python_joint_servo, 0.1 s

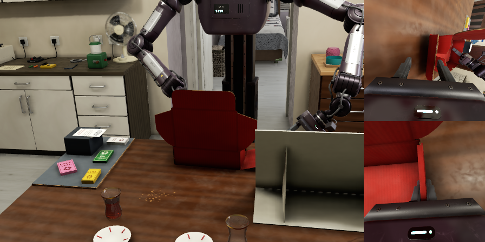R joints 24 37 -71 90 -9 -51 80, 470 -125 26, 51 2 -86, 4 -100 0, 9. L joints 38 63 -79 74 -29 35 106, 444 279 80, 21 -74 -64, 2 -65 76, 60. Torso joints 850. Base. Camera 1732 338 658, -88 -31 -35, -32 95 -5
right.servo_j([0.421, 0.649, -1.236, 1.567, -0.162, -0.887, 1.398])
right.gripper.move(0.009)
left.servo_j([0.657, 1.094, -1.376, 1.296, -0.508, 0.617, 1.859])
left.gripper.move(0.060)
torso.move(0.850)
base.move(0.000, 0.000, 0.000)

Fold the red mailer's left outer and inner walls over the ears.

right.servo_j([0.428, 0.652, -1.281, 1.555, -0.082, -0.865, 1.371])
right.gripper.move(0.005)
left.servo_j([0.664, 1.010, -1.405, 1.110, -0.530, 0.807, 1.810])
